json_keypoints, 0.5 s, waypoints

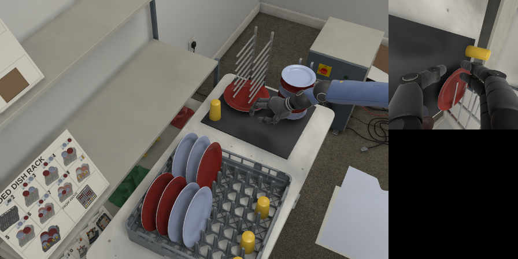R 944 -525 845, 67 23 -71, 65 29 70, 31, tips 0 -28 177, 15 26 178, -15 26 179. Base. Camera 168 545 2219, 50 -43 -75, -67 -74 -1
{"arm": {"points": [863.7, -552.4, 930.6, 927.0, -532.4, 827.4, 960.4, -517.8, 863.4], "thumb": [0.0, -27.6, 176.9], "index": [15.2, 26.3, 178.2], "middle": [-15.2, 26.1, 178.6]}, "base": [0.0, 0.0, 0.000]}

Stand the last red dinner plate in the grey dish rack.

{"arm": {"points": [885.7, -584.6, 881.3, 963.9, -602.3, 788.4, 994.1, -608.8, 829.1], "thumb": [0.0, -27.4, 177.1], "index": [15.2, 26.8, 178.2], "middle": [-15.2, 26.2, 178.6]}}
